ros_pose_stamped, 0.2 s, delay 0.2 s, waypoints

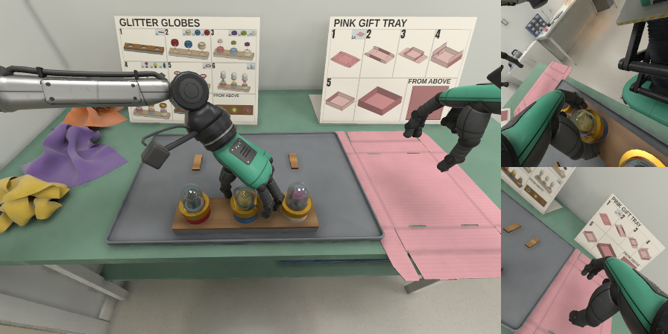R 453 -310 172, 0 0 -100, 100 5 0, 69, tips 15 5 124, 24 89 125, 6 89 126, -10 40 66, -22 40 59. L 409 5 69, 2 2 -100, 42 91 3, 69, tips 15 -5 124, 24 -89 125, 6 -89 125, -10 -41 66, -22 -39 59. Base. Head 0 35. Camera 180 0 416, 68 0 -74, 0 -100 0
right_pose: {position: {x: 0.4531, y: -0.3104, z: 0.1725}, orientation: {x: 0.688, y: 0.726, z: 0.000, w: 0.001}}
right_gripper: {position: 0.0690}
right_thumb: {thumb_x: 0.0146, thumb_y: 0.0047, thumb_z: 0.1245}
right_index: {index_x: 0.0242, index_y: 0.0887, index_z: 0.1254}
right_middle: {middle_x: 0.0064, middle_y: 0.0887, middle_z: 0.1256}
right_ring: {ring_x: -0.0097, ring_y: 0.0404, ring_z: 0.0659}
right_little: {little_x: -0.0216, little_y: 0.0396, little_z: 0.0590}
left_pose: {position: {x: 0.4092, y: 0.0055, z: 0.0686}, orientation: {x: 0.215, y: 0.976, z: 0.012, w: 0.009}}
left_gripper: {position: 0.0690}
left_thumb: {thumb_x: 0.0150, thumb_y: -0.0048, thumb_z: 0.1244}
left_index: {index_x: 0.0237, index_y: -0.0887, index_z: 0.1253}
left_middle: {middle_x: 0.0058, middle_y: -0.0889, middle_z: 0.1251}
left_ring: {ring_x: -0.0099, ring_y: -0.0407, ring_z: 0.0656}
left_little: {little_x: -0.0215, little_y: -0.0394, little_z: 0.0593}
base: {forward: 0.0000, left: 0.0000, turn_left: 0.000}
head: {pan: -0.002, tilt: 0.612}

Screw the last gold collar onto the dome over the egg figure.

right_pose: {position: {x: 0.4532, y: -0.3102, z: 0.1731}, orientation: {x: 0.684, y: 0.729, z: 0.001, w: -0.001}}
right_gripper: {position: 0.0700}
right_thumb: {thumb_x: 0.0149, thumb_y: 0.0043, thumb_z: 0.1243}
right_index: {index_x: 0.0243, index_y: 0.0897, index_z: 0.1254}
right_middle: {middle_x: 0.0064, middle_y: 0.0895, middle_z: 0.1256}
right_ring: {ring_x: -0.0097, ring_y: 0.0398, ring_z: 0.0663}
right_little: {little_x: -0.0214, little_y: 0.0396, little_z: 0.0591}
left_pose: {position: {x: 0.4104, y: 0.0046, z: 0.0696}, orientation: {x: -0.143, y: 0.990, z: 0.007, w: 0.009}}
left_gripper: {position: 0.0691}
left_thumb: {thumb_x: 0.0151, thumb_y: -0.0042, thumb_z: 0.1244}
left_index: {index_x: 0.0237, index_y: -0.0889, index_z: 0.1253}
left_middle: {middle_x: 0.0058, middle_y: -0.0891, middle_z: 0.1252}
left_ring: {ring_x: -0.0099, ring_y: -0.0408, ring_z: 0.0652}
left_little: {little_x: -0.0214, little_y: -0.0389, little_z: 0.0594}
base: {forward: -0.0001, left: 0.0003, turn_left: 0.000}
head: {pan: -0.004, tilt: 0.614}
